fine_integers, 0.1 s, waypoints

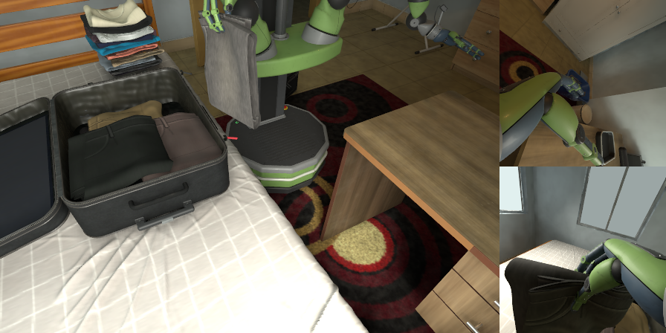R 418 -486 557, 39 -27 -88, 7 -95 32, 24, tips 10 1 146, 26 40 142, 6 41 142. L 602 493 351, 99 -6 -11, -1 -90 43, 118, tips 15 27 141, 23 -110 144, 6 -110 144. Camera 1287 -835 935, -63 32 -71, 46 89 0
41825,-48636,55739,27779,1877,5471,2445,984,106,14641,2568,3987,14186,645,4116,14232,60167,49312,35128,20803,4050,18339,11810,1512,2747,14094,2315,-11018,14383,613,-11028,14370

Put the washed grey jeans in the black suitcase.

28362,-63142,55771,26671,1228,3317,1000,1596,2167,14948,1848,2812,13468,511,3440,13864,60175,49294,35131,20806,3900,18265,11810,1511,2746,14094,2316,-11017,14383,613,-11026,14370
